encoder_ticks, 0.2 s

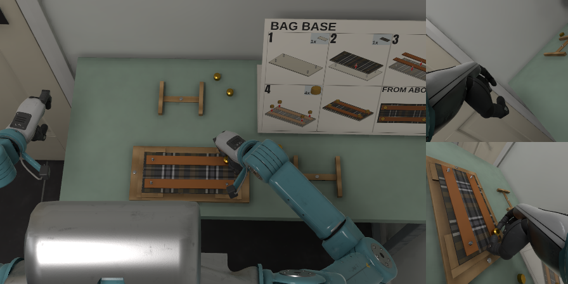R joints 27 36 -40 115 34 -67 13, 446 -139 22, -1 0 -100, 81 58 0, 7, tips 19 31 107, 18 63 109, 6 44 70. L joints 38 70 -56 125 4 -44 72, 504 274 119, 41 -7 -91, -89 16 -42, 19, tips 17 -23 106, 17 -70 108, 6 -43 74. Torso joints 308. Base. Camera -52 -124 1310, 39 2 -92, 3 -100 -1
2351,2459,1595,3356,2432,1284,2192,7,19,31,107,18,63,109,6,44,70,2480,2846,1406,3472,2096,1549,2863,19,17,-23,106,17,-70,108,6,-43,74,308,0,0,2048

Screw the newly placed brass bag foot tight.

2352,2459,1594,3356,2431,1283,2193,10,12,30,107,24,63,109,6,44,69,2480,2846,1406,3472,2096,1549,2863,19,17,-23,107,17,-70,107,6,-43,74,308,0,0,2048
